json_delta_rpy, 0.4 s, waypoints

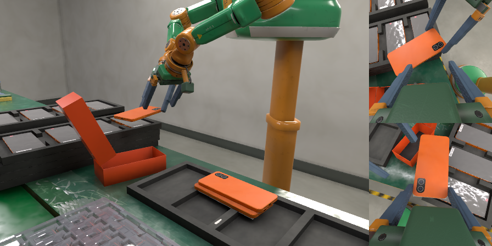R 376 71 132, 31 49 -81, 85 -53 0, 75. L 350 162 161, 33 -53 -78, -87 -50 -3, 80. Camera 317 967 331, -5 -96 -27, -100 5 1

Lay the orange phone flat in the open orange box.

{"right": {"position": {"x": -35.0, "y": -1.2, "z": 2.0}, "rotation": {"roll": 0.8, "pitch": -0.3, "yaw": 12.4}, "grip": 0.81}, "left": {"position": {"x": -3.6, "y": 22.2, "z": 8.0}, "rotation": {"roll": 2.0, "pitch": 1.2, "yaw": -17.9}}}
